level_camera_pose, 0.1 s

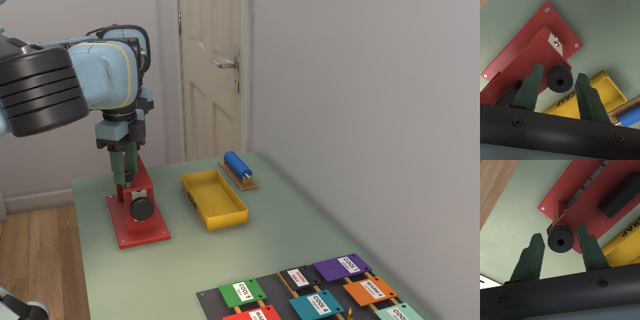R -232 425 882, 0 100 0, 28 0 96, 41. L -250 424 1041, 1 100 0, 56 -1 83, 41. Base. Camera 1381, 0 41 91, 100 0 0
R442606470500600500528500596041 L438606510501600500556499583041 B500500500

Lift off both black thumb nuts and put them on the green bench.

R442606470500600500545500589023 L438606510501600500570499571024
